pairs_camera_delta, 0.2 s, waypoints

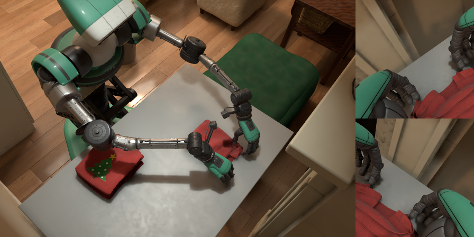R 169 196 1264, 6 39 92, 86 45 -24, 39, tips 15 20 124, 21 73 125, 4 74 125, -13 74 121, -27 76 109. L 256 119 1322, -22 66 72, -64 -65 40, 39, tips 15 -20 125, 21 -74 125, 4 -73 126, -13 -74 121, -28 -76 109. Base. Camera 1952, 5 -56 -83

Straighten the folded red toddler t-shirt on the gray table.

R: position x=+0 y=+0 z=+0 rotation rx=+0.0 ry=+0.0 rz=+0.0 grip=-1 thumb thumb_x=+0 thumb_y=+1 thumb_z=+1 index index_x=+0 index_y=-2 index_z=+0 middle middle_x=+0 middle_y=-1 middle_z=+0 ring ring_x=+0 ring_y=-1 ring_z=+0 little little_x=+0 little_y=-1 little_z=+0 | L: position x=+0 y=+1 z=+0 grip=-1 thumb thumb_x=+0 thumb_y=-1 thumb_z=+0 index index_x=+0 index_y=+2 index_z=+0 middle middle_x=+0 middle_y=+2 middle_z=+0 ring ring_x=+0 ring_y=+1 ring_z=+0 little little_x=+0 little_y=+1 little_z=+0
